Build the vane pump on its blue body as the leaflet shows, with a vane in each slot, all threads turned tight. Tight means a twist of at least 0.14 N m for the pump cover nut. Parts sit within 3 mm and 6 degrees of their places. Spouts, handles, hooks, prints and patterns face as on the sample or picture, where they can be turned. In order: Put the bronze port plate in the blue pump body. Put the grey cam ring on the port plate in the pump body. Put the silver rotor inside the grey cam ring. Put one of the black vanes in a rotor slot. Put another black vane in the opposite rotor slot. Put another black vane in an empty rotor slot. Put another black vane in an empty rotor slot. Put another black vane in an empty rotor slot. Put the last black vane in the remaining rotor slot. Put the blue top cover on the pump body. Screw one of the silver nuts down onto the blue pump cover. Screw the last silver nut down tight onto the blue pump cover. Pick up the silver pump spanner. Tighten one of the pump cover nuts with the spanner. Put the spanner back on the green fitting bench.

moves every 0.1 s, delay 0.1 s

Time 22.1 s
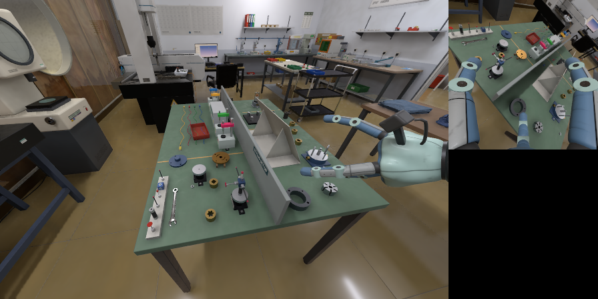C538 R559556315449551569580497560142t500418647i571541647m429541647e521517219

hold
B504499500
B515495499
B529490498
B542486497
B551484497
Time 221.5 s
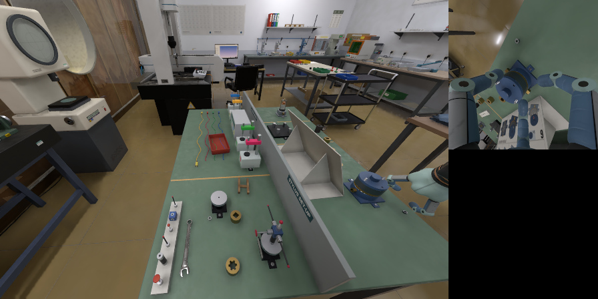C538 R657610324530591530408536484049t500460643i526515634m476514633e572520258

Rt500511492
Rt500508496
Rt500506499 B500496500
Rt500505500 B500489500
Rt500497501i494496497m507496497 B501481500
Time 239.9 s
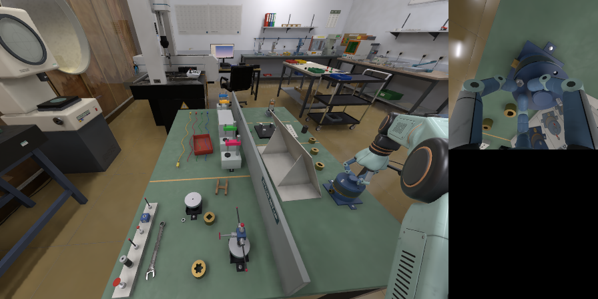C538 R640623351500600500400500493021t500477634i514508632m486508632e586541284

R511501481t500507498
R516500495t500506498i501499500
R518500507t500502499
R513501515t500499500
R506501520t500499501m498490500
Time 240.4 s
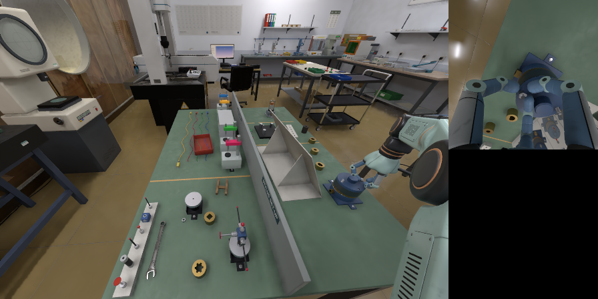C538 R646623351499600500400499493020t500484632i514508632m487518633e591544285

R495502517m498488499
R483501511m500496500
R478500500i496501499m500500499
R480500491i492505499m500501500
R492500484i492504499
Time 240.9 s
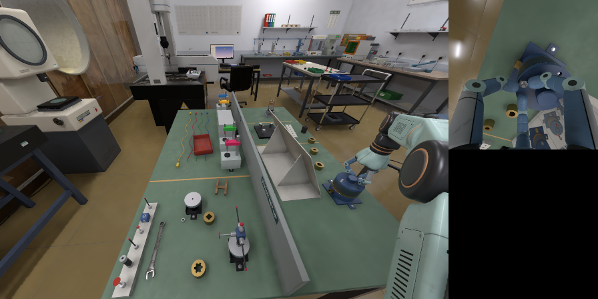C538 R640623353500600500400500493020t500480634i517506633m485508632e587542285

R503501479i497503499
R511502482t500507497i499502500
R517501494t500506497i501500500
R516501508t500502499
R511501514t500499500m501496499
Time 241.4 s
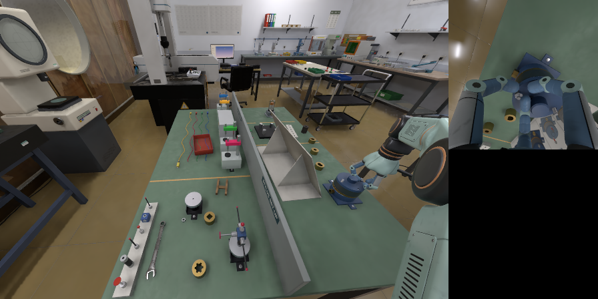C538 R645623349499600500400499493019t500484632i514509632m488517633e590542284

R501501511t500499501m498490500
R492501503m499490499
R491500499
Rm500499500
Rm500501500
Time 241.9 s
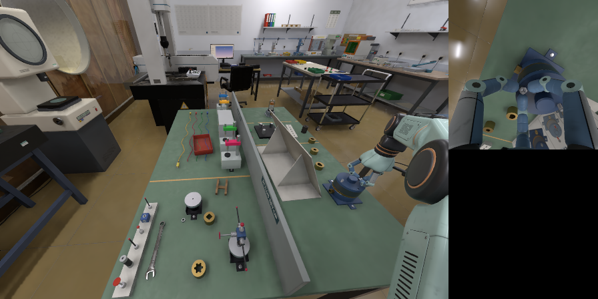C538 R643623351500600500400500493017t500483633i514509632m486507632e589543285

R500500501
hold
Rm500501500
R503500500
R508500500
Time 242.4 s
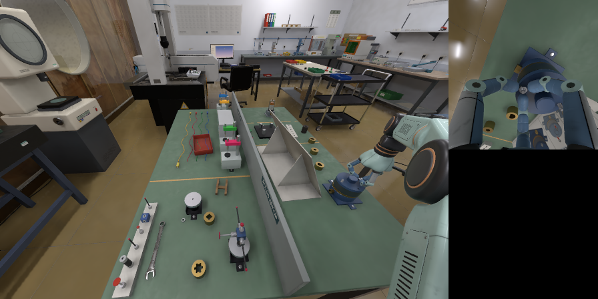C538 R643623351500600500400500493017t500483633i514509632m486508633e589543285

R507500505
R501500513
R492500513i499499500
R484501506
R482502496i491499498
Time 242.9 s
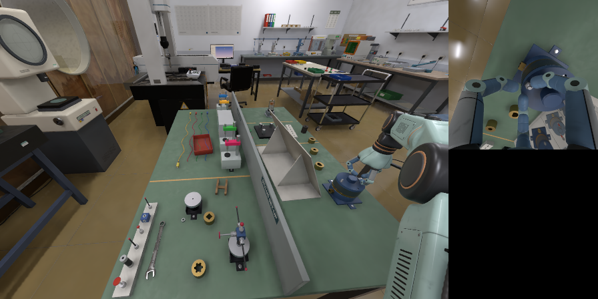C538 R642623355500600500400500493020t500483633i519509634m486508633e589545287

R488502485i493499498
R498500480
R508500478
R514501482t500506498i500502500
R518500499t500504498i502501500
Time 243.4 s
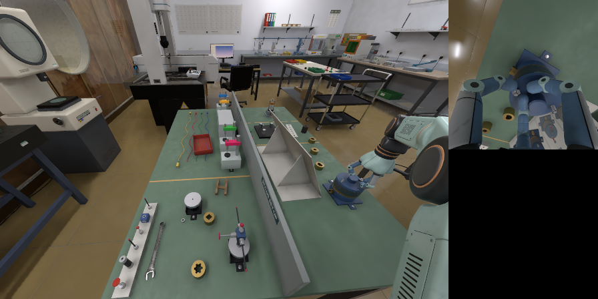C538 R643623348500600500400500493017t500483633i513508632m485510633e588540283

R515501512t500501500
R508501518m500495499
R500501514m496489500
R493502502t500499500m497489499
R489500496i498500500m499496500
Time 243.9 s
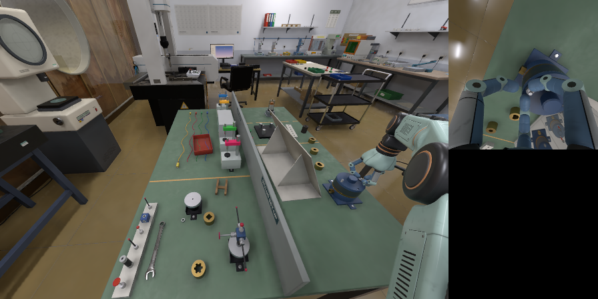C538 R644624352500600500400500493018t500484633i516508633m486508632e589544286

R493499497m500499500
Rm500502500
hold
hold
R500500500500511500500
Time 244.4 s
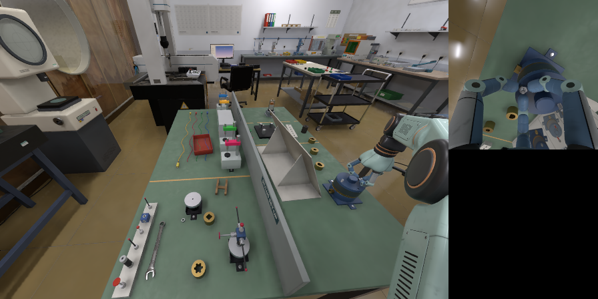C538 R643623351500600500400500493018t500483633i515508633m485509632e588543285

R500500500500520500500
R500500500500514500500
hold
hold
Rt500505500i496498500m504498500
hold
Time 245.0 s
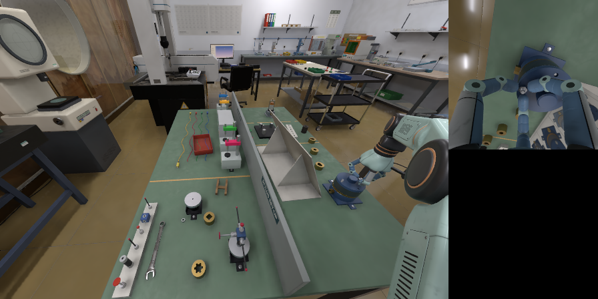C538 R643623351500600500401500512018t500483633i514508633m485509632e588543285

Rt500505500i496498500m504498500
Rt500499500i496497500m504497500
R500500500t500499500i496497500
Rt500504498i496497497m504498498
Rt500509495i490495492m509495493
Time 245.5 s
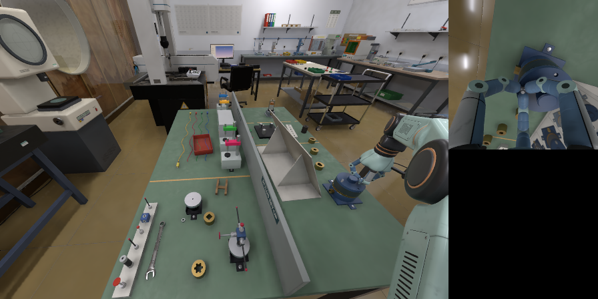C538 R643623351500600500401500512009t500486633i510505634m490506633e589543285

Rt500505497i494497495m505497495
Rt500503498i496498497m504498497
Ri495497496m504497496
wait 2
R501500500500508500500
R501500499500516500500
R501501499500519500500
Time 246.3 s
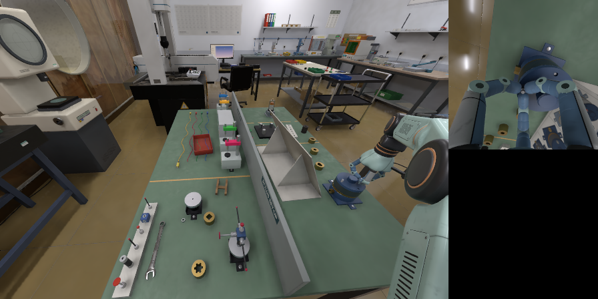C538 R643623351500600500402500520008t500488632i510505633m490506632e589543285

R502501499500517501500t500504497i494497495m506496496
R502501499500511501500
Rt500505497i492497494m507494495
Ri490496493m508493494
Rt500506497
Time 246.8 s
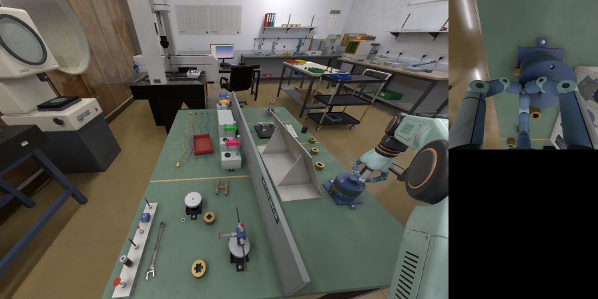C538 R643623351499600500408499540008t500488632i511506633m490508632e589543285

Rt500504497i492497494m507494495
Rt500501499i497499498m502498498
Rt500499500i501500500m499500500
Rt500496500i503501500m497502500
Rt500494500i505503500m496502500
hold
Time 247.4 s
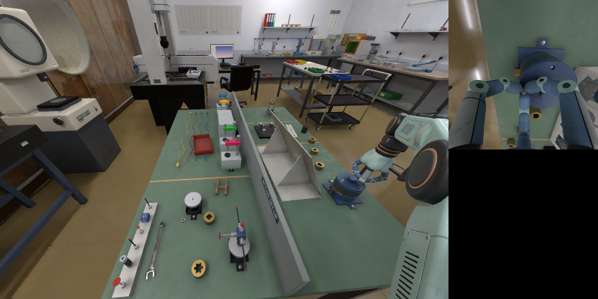C538 R643623351499600500408499540012t500486632i512506633m488509632e589543285

Ri503502500
hold
Rt500499501m499499500
R499500500500499500500m499499500
R499500500500495500500
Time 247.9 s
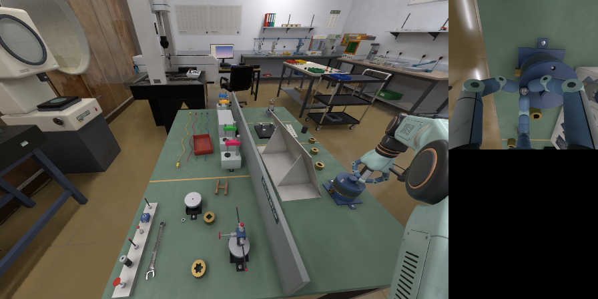C538 R643623351499600500408499539020t500482632i516509633m485509632e589543285

R499500501500483500500
R499500502500471499500
R499500501500464499500
R499499500500462500500
R500500500500462500500
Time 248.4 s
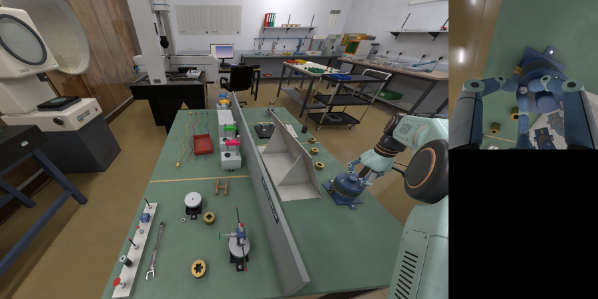C538 R643623351500600500401500487020t500482633i516509633m485509632e589543285

R501500501500465500500
R501500501500478500500
hold
hold
hold
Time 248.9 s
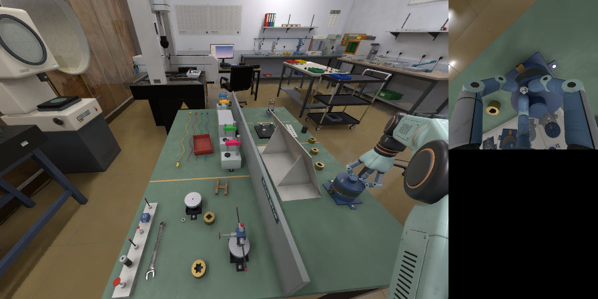C538 R643623352500600500411499455020t500482633i516509633m485509632e589543285

Rt500505500i495498500m504497500
hold
Rt500505500i496498500
Rt500504500i495497500m504498500
Rt500504500i500500499m504498500
Rt500500499i499499499m501500500
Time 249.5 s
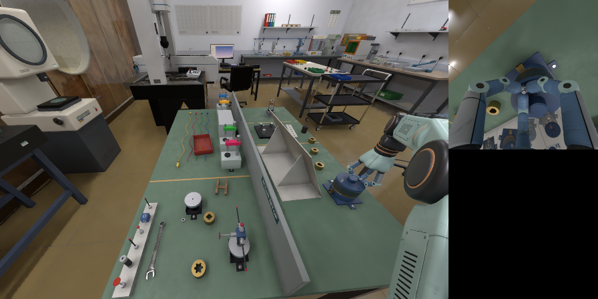C538 R643623352500600500411500455009t500488633i512507633m489506633e589543285

Rt500502497i494497495m504497496
Rt500503497i493496496m505497496
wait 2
Rt500504498i492496496m506497496
Rt500505498i492496495m507496496
Ri491495494m508496495
Rt500506497i490495494
R500501500500501500500t500506496i490494493m509495493
Rt500507496i489494492m510494493
R500501500500501500500i488493491m510494492
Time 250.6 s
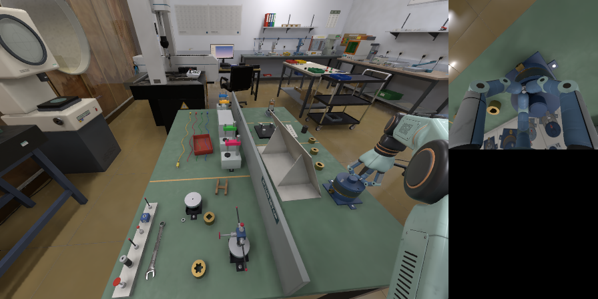C538 R643623352500600500410500456009t500489632i512507633m490506633e589543285

R500501500500502500500t500508495i487493491m511494492
Rm512493491
R500501500500502500500t500509494i486492490m512493490
R500501499500504500500
R499501499500505501500t500510493i485492488m514492489
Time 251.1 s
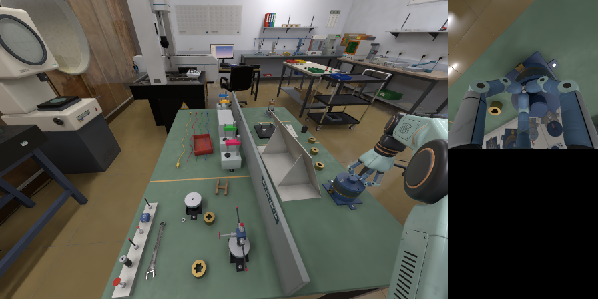C538 R643623352500600500409500459009t500488632i512507633m490506633e589543285

Ri484491488m514492488
R500501499500501500500
Rt500511492i483491486m516491487
hold
R499501499500502500500t500512491i482490485m517491485
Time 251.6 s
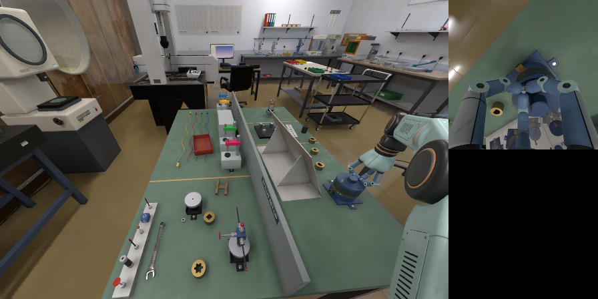C538 R643623352500600500408500462009t500488632i512507633m490506633e589543285

R499501499500508500500t500513491i481490484m517490485
R499501499500512500500i480489483m518490484
R499501499500509500500
R499501499500504501500t500514489i479489482m519489482
hold
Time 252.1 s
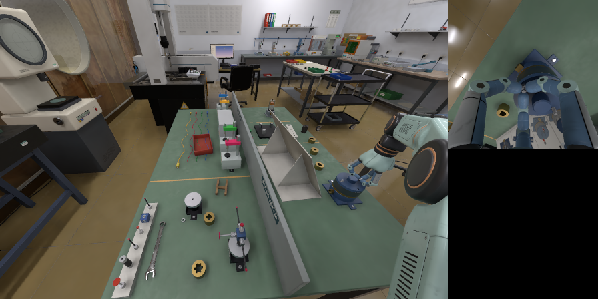C538 R643623352500600500403500474009t500488633i511506633m490506633e589543285

Rt500515489i478488481m520489481
R499501499500501500500t500516488i478488480m521489480
R499501499500508500500i477487479m521488479
R499501499499513500500
R499501499499510500500t500517487i476487477m523488478
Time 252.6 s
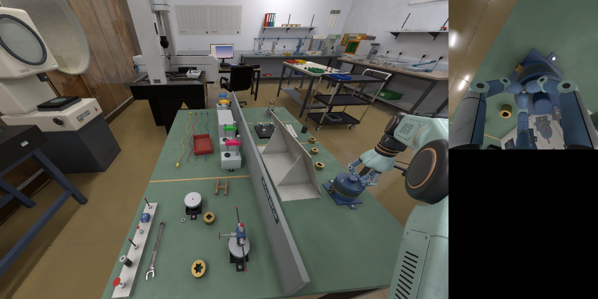C538 R643623351500600500401500484009t500488633i511507633m489506633e589543285

hold
Rt500518486i475486476m523487476
hold
R499501499500502500500t500519485i474486474m524487475
R499501499500508500500
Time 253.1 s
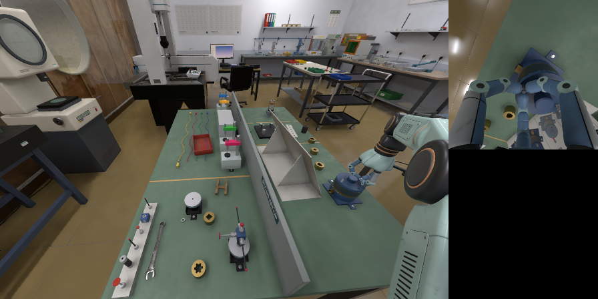C538 R643623351500600499401500488008t500488633i511507633m489506633e589543285

R499501499500512501500
R499501499500509501500
hold
hold
R499501499500506500500
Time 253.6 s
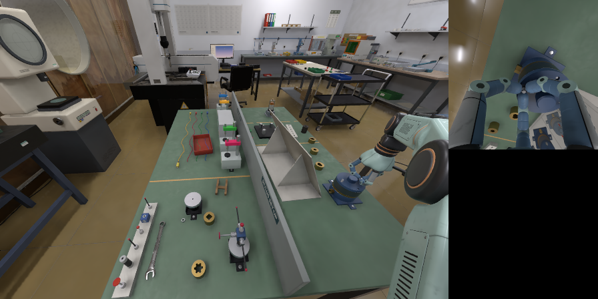C538 R643623351499600500400499499009t500489633i511507633m489506633e589543285

R499501499500511500500
R499501499500508500500
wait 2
Rt500514490i479489482m519489482
Rt500505497i492496495m507496495
Rt500499500i501500500m499500500
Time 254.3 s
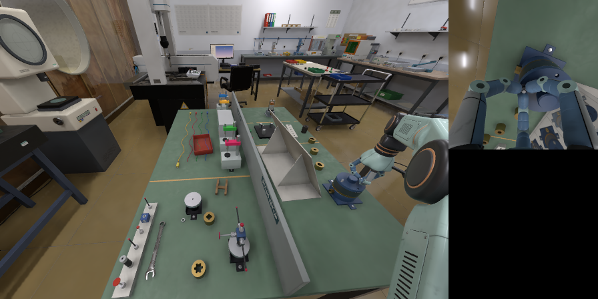C538 R643623351500600500400500509009t500488633i512506633m490506633e589543285

Rt500497500i503502500m497502500
Rt500495500i505503500m495503500
Rt500493500i505503500m494504500
Rt500496500i502502500m497502500
hold
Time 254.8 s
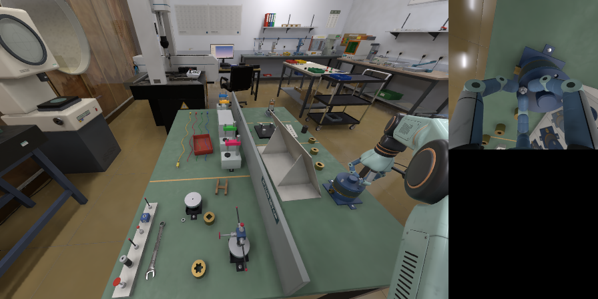C538 R643623351500600500400500510021t500482633i516509633m484509633e589543285

hold
Ri500500499
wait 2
R500500500500489500500
R500500500500478500500
R500500500500475500500
R500500500500477500500
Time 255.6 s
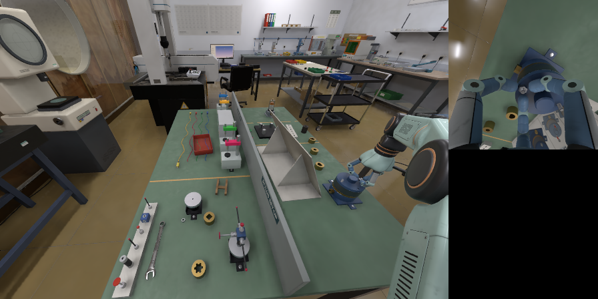C538 R643623351499600500401499484021t500481633i516509632m484509633e589543285

R500500500500485500500
hold
hold
R500500500500500500500t500505500i496497500m504498500
hold
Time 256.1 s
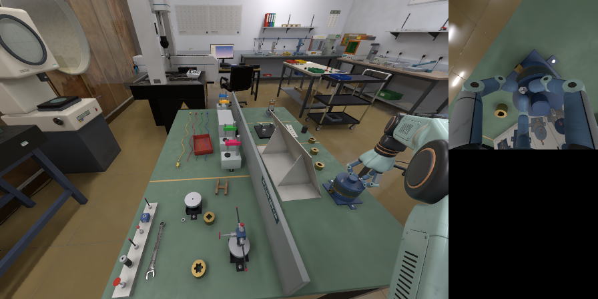C538 R643623351499600499404499471019t500483633i515509632m485509633e589543285

Rt500505500m504498500
Rt500504500i496498500m504497500
Rt500504500i496498500m504497500
Rt500499500i496498500m504497500
Rt500503498i496498497m505497497
Rt500504497i496498496m505497496
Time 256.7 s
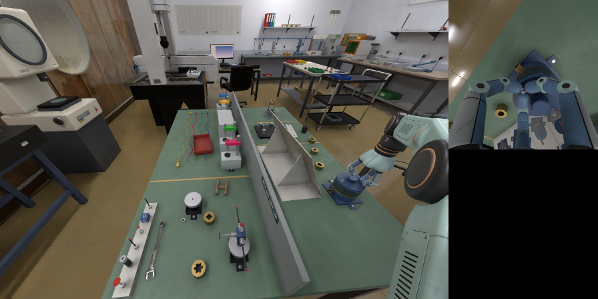C538 R643623351500600500404499471007t500488633i510506632m490505633e589543285

hold
hold
R500501500t500503498
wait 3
R500501500500501500500
hold
R500501500500501500500
R500501500500502500500
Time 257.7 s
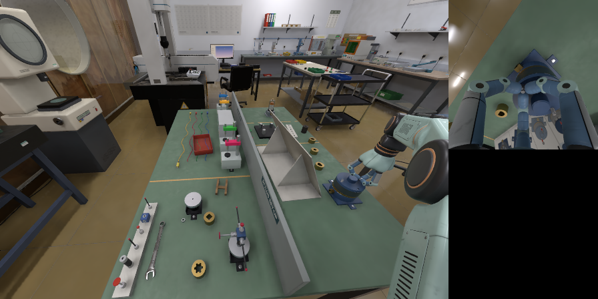C538 R643623351500600500404499472007t500488632i510506632m490506633e589543285

hold
R500501500500502500500
R500501500500506500500
R500501500500510500500
R500501500500512500500i496497497m504496496
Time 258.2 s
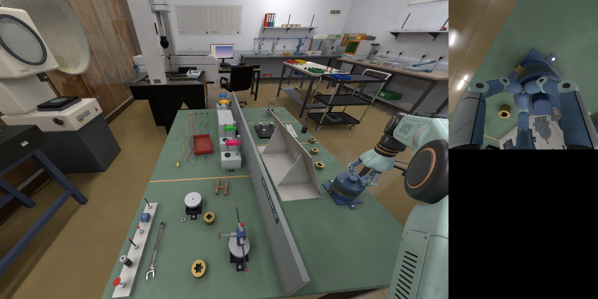C538 R643623351500600500402500481008t500488632i511506632m490506633e589543285

R500501500500512500500
R500501500500507500500t500505497i493497496m506495495
hold
Rt500506496i492497495m507494494
Rt500507496i491496494
R500501500500502500500i490496494m508493493
R500501500500508500500t500508495m509492492
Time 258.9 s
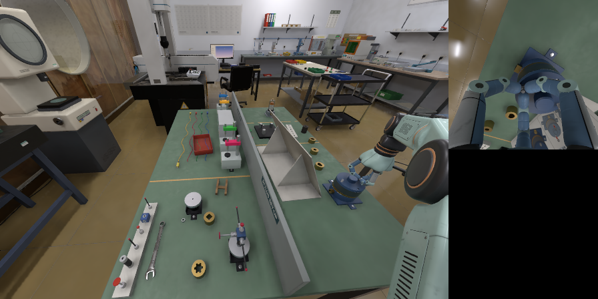C538 R643623351500600500400500492008t500488632i511505632m490506632e589543285

R500501500500513500500i489495493
R500501500500510500500t500509494i488495492m510491491
Rt500510494i487495491m510490490
Rt500510493i486495490m511490489
hold
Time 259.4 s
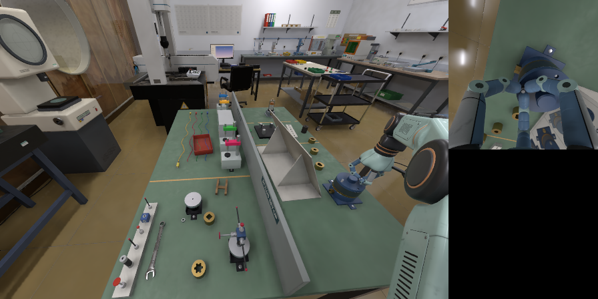C538 R643623352500600500400500505009t500487633i512504632m491507633e589543285

R500501499500502500500t500511492i484495489m512489488
R500501499500508500500
R500501500500513501500t500512492i483494488m513488487
R500501500500510501500t500513491i482494487m514487486
R500501499500504500500
Rt500514490i480494485m515485484
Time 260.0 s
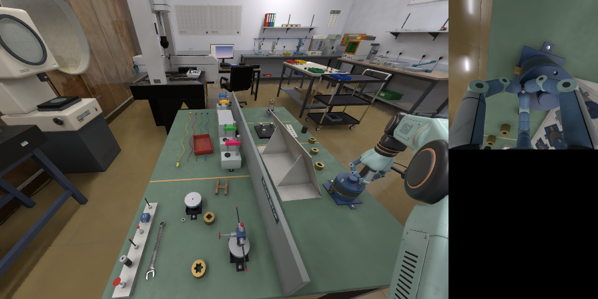C538 R643623352499600500402499518009t500487633i512504632m491508633e589543285

hold
Rt500511492i484494489m513489488
Rt500504498i494498497m505495497
Rt500499500i501500500m499500500
Rt500497500i503502500m497502500
Rt500494500i505503500m495503500
R500501500t500494500i504504500m494503500
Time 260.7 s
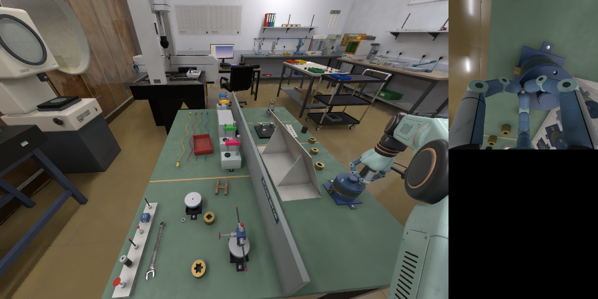C538 R643623351499600500402499518012t500485633i514505632m489508633e589543285

Rt500497500i502503500m496501500
Ri500502500
Rm499499500
Ri500501500
Ri500501500
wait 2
R500494500t500497500i503502500m497502500
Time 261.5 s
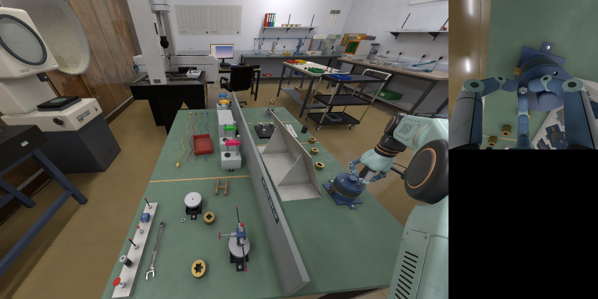C538 R643623351499600500402499518021t500481633i516509632m484509633e589543285

R499486500
R495480499503500498500m498501500
R489476498507500496500
R478471496514500493500
R467468494519500490500
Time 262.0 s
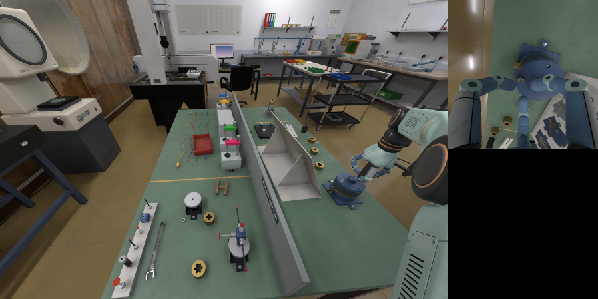C538 R639614351504600508402502518027t500478633i519511632m482511633e580532277

R457464492520500490500
R452461493519500491500
R451460494514500495500
R451461494508499499500
R451463493503499502500
